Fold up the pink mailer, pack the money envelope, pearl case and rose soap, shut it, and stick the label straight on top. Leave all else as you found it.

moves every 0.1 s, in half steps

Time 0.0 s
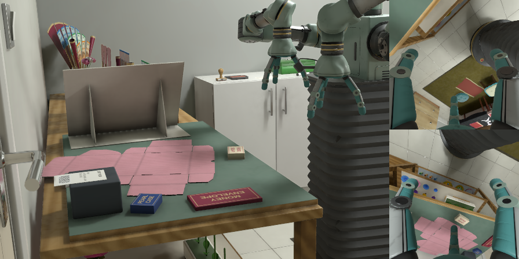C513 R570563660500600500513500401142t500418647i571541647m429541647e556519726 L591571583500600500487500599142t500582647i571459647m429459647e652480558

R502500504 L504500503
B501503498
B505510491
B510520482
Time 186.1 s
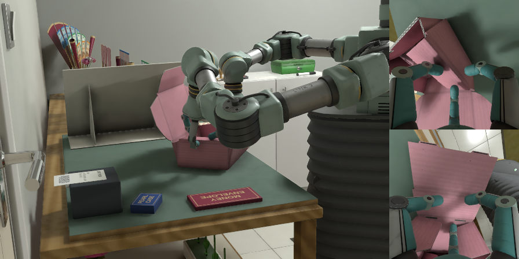C513 R528605649499600497577499436075t500470632i526515633m434536647e581534699 L500590586497594535465532412045t500530633i527485633m474485633e522560503

R500502425501470502500m499506497
R517500431501474502500m499507497
R520500453m498507498
Rm498504500
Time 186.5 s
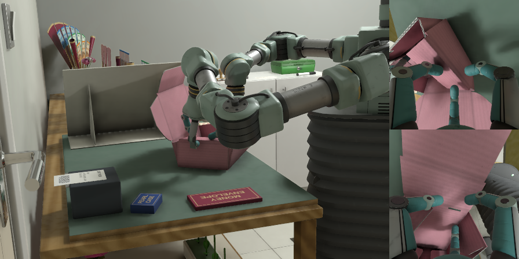C513 R530606639499600497585500447077t500470632i526515633m434542645e575534694 L500590586497594535465532412045t500530633i527484633m474485633e522560503

R505498493m501499502
Rm503493504
Rm502491504
Rm502491503
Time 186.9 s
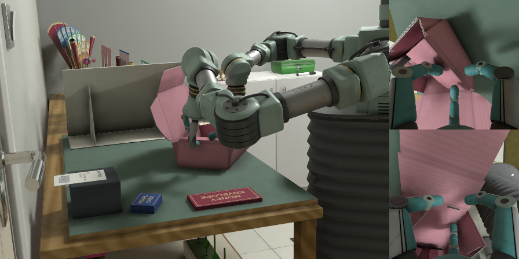C513 R530606638499600497585499447074t500470632i526515633m434535649e575535693 L500590586497594535465532412045t500530633i527484633m474485633e522560503

hold
Rm501501499
Rm498509496 Li517498507
Rm501513496
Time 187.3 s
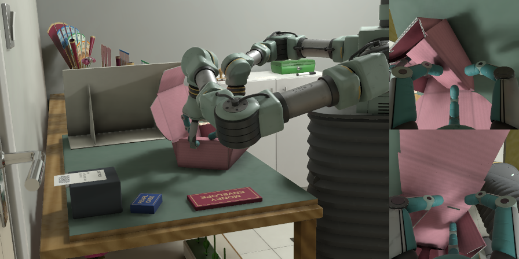C513 R530606638499600497585499447073t500470632i526515633m436536647e575535693 L500590586497594535465532412045t500530633i527484632m474485633e522560503

Rm500513495
Rm498512495
R502498499m495507497
Rm495501500 Li516498508
Rm498493503
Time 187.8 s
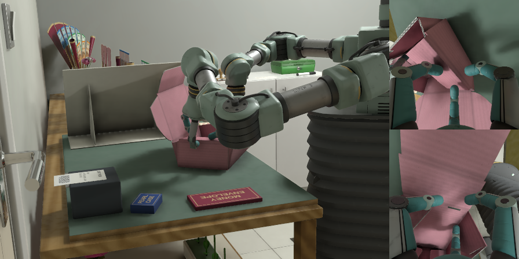C513 R530606639499600497585500447077t500470632i526515633m434543645e575535693 L500590586497594535465532412045t500530633i527484632m474485633e522560503

R499498507500500500500m500487504
R489498529500508500500m499487503 Li516499508
R484500554499518498500m501490503
R492498573499528498500m502499501
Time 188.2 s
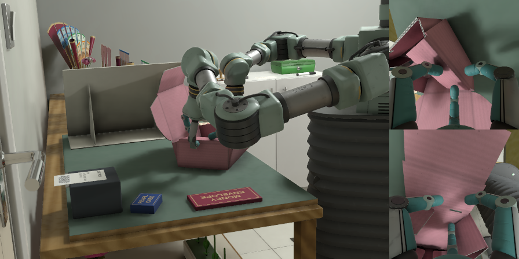C513 R529606642499600497583499444073t500470632i526515633m432529648e576535695 L500590586497594535465532412045t500530633i527484632m474485633e522560503

R509500579499534498500m502507499
R532498578500536500500m501509498
R541492578500534500500m499507498
R532476578500526500500
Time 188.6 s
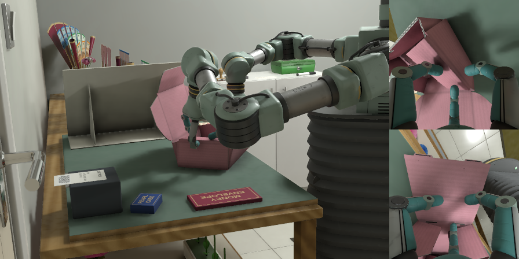C513 R532606655499600497570498429074t500470632i526515633m435537647e585535702 L500590586497594535465532412045t500530633i527485632m474485633e522560503

R515466572500516500500
R504472548500508500500
hold
hold
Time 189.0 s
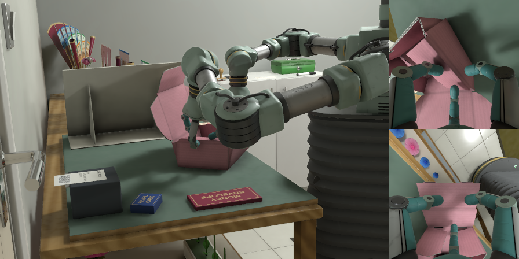C513 R534602664498600497565498424075t500470632i526515633m434538647e591533707 L501590587497594535465531412044t500530633i526485632m474485633e522560503

hold
R500498500
R500496500t500495505i506503507m513493501
R498470496t500476514i523514514m517491500
R495438491t500476512i522513512m513493499
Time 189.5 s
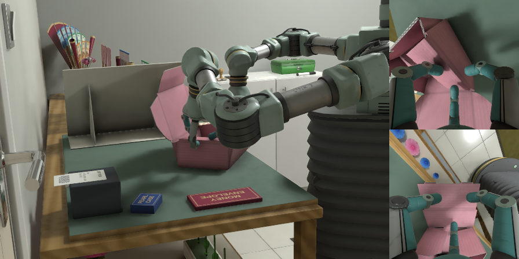C513 R534601665499600497565498424079t500461640i534519641m444532648e591532707 L501590587497594535465532412044t500530633i526485632m474485633e522560503

R490414482i516510506
R486410475t500492502
R482428460504500498500
R474450441
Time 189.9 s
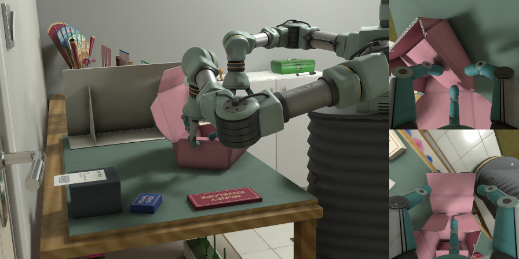C513 R532589662498600497565499424099t500443646i550529647m450529646e589525704 L501590587497594535465532412044t500530633i526485632m474485633e522560503

R467472420505500497500
R460486408505500497500
R459492401507500496500
R458494400508500498500
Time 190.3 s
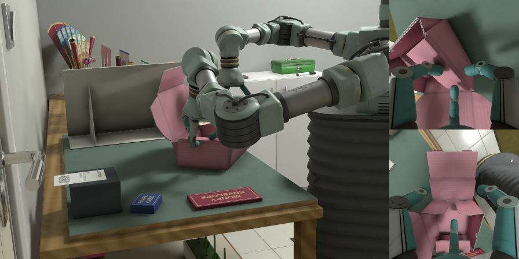C513 R526584648500600500565500424100t500442647i550529647m450529646e578521694 L501590587497594535465532412044t500530633i526485632m474485633e522560503

R460496399508500498500
R461496400508500498500
R470496425
R483496457
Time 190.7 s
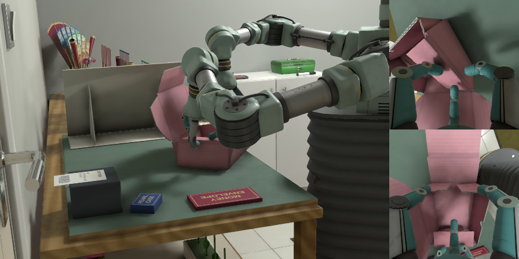C513 R519583632502600505565502424100t500442647i550529647m450529646e566520680 L501590586497594535465532412045t500530633i526485632m474485633e522560503

hold
hold
hold
hold
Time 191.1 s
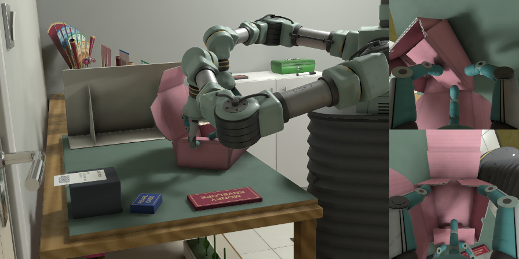C513 R518583630502600505565503424100t500442647i550529647m450529646e565520678 L500590586497594535465532412045t500530633i527484632m474485633e522560503

hold
hold
R501498502
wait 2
R501512502
R503526501 L505518502
R503532501 L504512503503504501500
R502528499 L500504504508504498500
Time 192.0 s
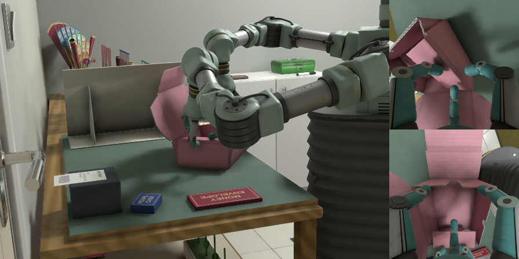C513 R518586630502600505565502424100t500442647i550529647m450529646e565522678 L500590586497594535465532412045t500530633i527485633m474485633e522560503

R502518499 L500502504509504500500
hold
Li513498505
Li511498504
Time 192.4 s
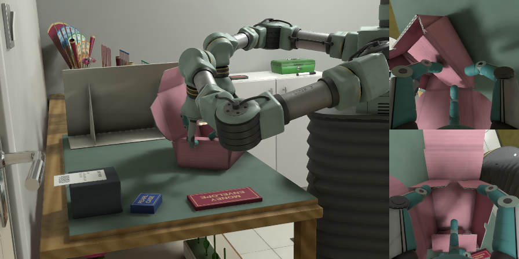C513 R518588630502600505565502424100t500442647i550528647m450529646e565523678 L500589587499592539464536414047t500530633i531485636m474485633e523561503

Li510498503
Li508499503
R504502503t500510500i492497500m508496500 Li507499502
R502504504t500514500i489495500m511494500 Li505499502
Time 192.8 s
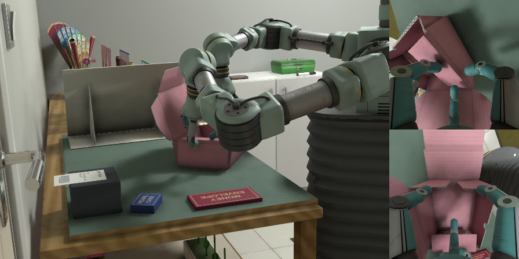C513 R518588630502600505565502424093t500446647i548528646m453527646e564523678 L500590587499592539464536414047t500530633i531485635m474485633e523561503

R503506505i489494500m511494500 L505508502i504499502
R505506504i490494497m509494497 Li503500501
R505504504t500504499i496497500m504497499 Li501500500
R505504504t500504496i496498497m503498497 Li500500499
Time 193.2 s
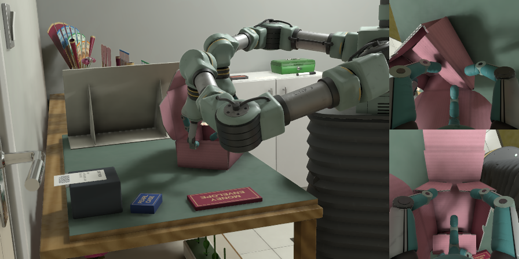C513 R518589631502600505565503424070t500456646i537521645m463521645e565523679 L500591587498592539464536414048t500530633i532484635m474485633e523562502

R505506504t500509499i488493498m511494498 Li499500499
R505506504t500516497i479488492m521488492 Li498500500
R505504504t500515497i480489492m519489492 L501504502i497501500
R505502504t500494498i508505501m491505501 L502512504i496501500
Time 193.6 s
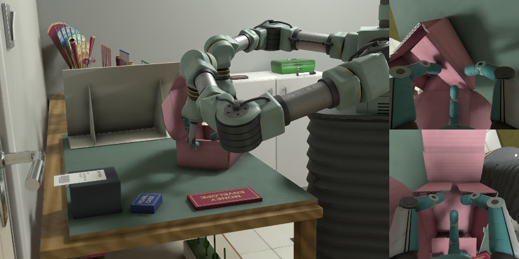C513 R519590631502600505565503424031t500472642i518511638m482510638e565524679 L500591587498592539464536414047t500530633i530483634m474485633e523562502

R503502505t500488500 L503518505i496502499
R503502505 L504524507498502501500
R503502505 L504524507496500502500i498502500
Ri505504501 L503524505491500505500i499502500
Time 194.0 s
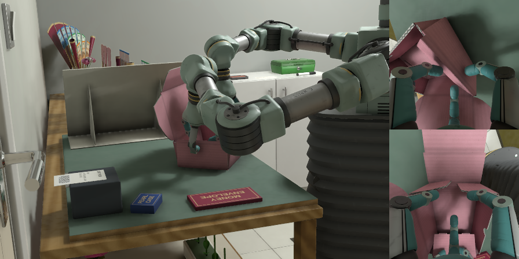C513 R519591632502600505565503424063t500459643i532517642m465520643e565524680 L501594588498593538464535413044t500530633i526484632m474485633e523563503

Ri505504501 L504520503491500505500
Ri505505501 L504512503493500504500i500502501
Ri505505501
Ri504504501 Li501503501
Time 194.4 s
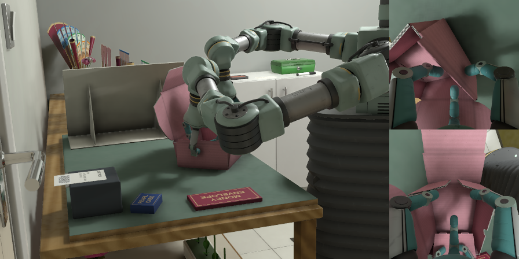C513 R519591632502600505565502424067t500459643i537522643m465520643e566525680 L501596588497594534464531412044t500530633i524484632m474485633e523563504

Ri500500501 Li502503501
Ri498499500
Li503503501
Ri499499499 Li503504501
hold
R504496498 Li504504502
hold
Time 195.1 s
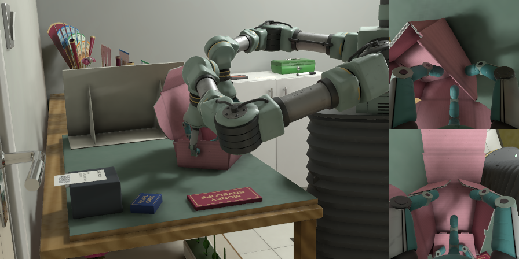C513 R519591632502600505565502424066t500459643i536521643m465520643e566525680 L501596588497594534464531412044t500530633i525484632m474485633e523563505

hold
R502498499 Li504504502
hold
Li505504502
R501498497t500503497i496497495m504498495
R497492486498500501500t500508494i490494490m509495490
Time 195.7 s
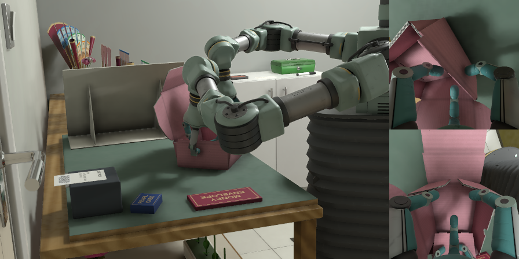C513 R519591632502600505565502424061t500461641i533519640m467519640e566525680 L501596588497594534464531412044t500530633i525485632m474485633e523563505

R492490473497500504500t500506493i496497494m504498494
R487498464491500509500i497498495m503498495 Li506504502
R486512462486500517500i498499497m502499497
R486526467480498522500t500500499
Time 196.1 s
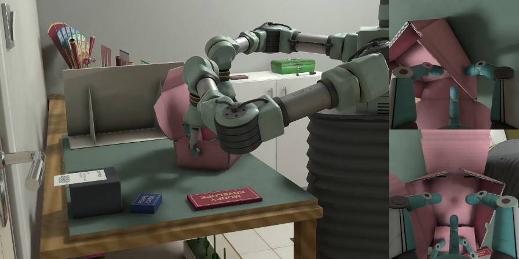C513 R516591626496600500565502424049t500466635i527516633m473516633e564526679 L501596588497594535464531412044t500530633i525485633m474485633e523563505

R486530471478498526500t500502497
R491522480484500520500t500503498
R496510489491500512500t500503500i496498498m504497498 L504502498i506504501
Rt500501500i499500500m501500500
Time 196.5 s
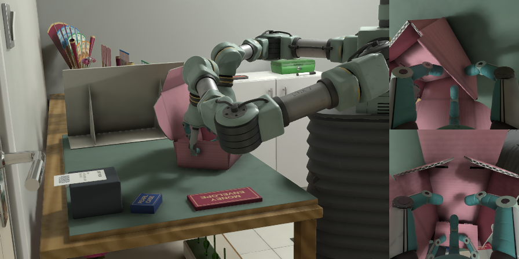C513 R514595623486599492565503424043t500469634i525514631m475514631e566533683 L501596589497594534464531412044t500530633i526485633m474485633e523563505

Rt500501499i498499499m502499499
R502498499t500504497i495497498m505497498
R502498499t500500499i500499500m500499500
Ri503501502m497501502
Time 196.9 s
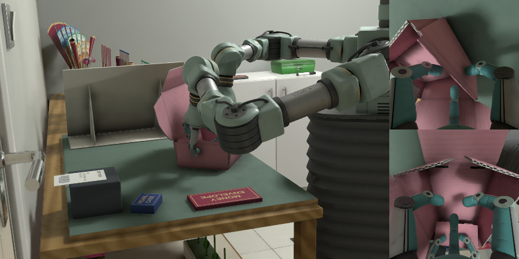C513 R514595623486599491565503424039t500470632i523513631m477513631e566533683 L501596588496594534464531412045t500530633i527485632m474485633e523563505

Rt500499501
Rm503499503
Rm492505504
Rm490506504
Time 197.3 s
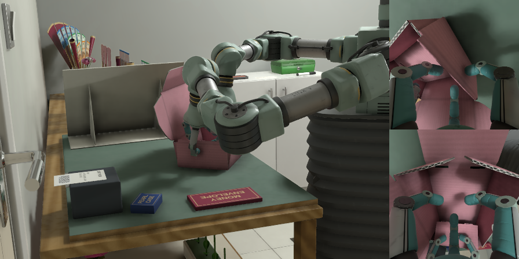C513 R514595623486599491565503424045t500470633i526515633m472516636e566533683 L501596588496594534464531412045t500530633i527485632m474485633e523563505

Rm489507504
Rm492505503
Rm494503503 Li504504502
Rm495503503
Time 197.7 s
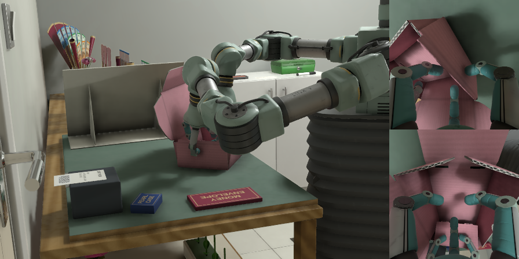C513 R514595623486599491565503424053t500470633i526515633m462522640e566533683 L501596588496594534464531412045t500530633i527485633m474485633e523563505

Rm496502503
Rm496503503
Rm495503502
Rm495503502
Rm495503502 Li504504501
